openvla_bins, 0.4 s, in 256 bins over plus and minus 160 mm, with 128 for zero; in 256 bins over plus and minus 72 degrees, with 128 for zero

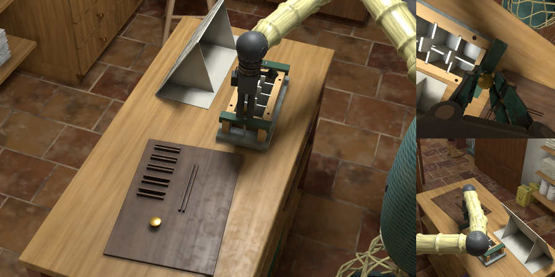R 111 -91 1876, -3 70 72, -11 71 -69, 29. Camera 1415, 2 -70 -72

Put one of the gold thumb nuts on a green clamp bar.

130 129 131 128 128 128 45
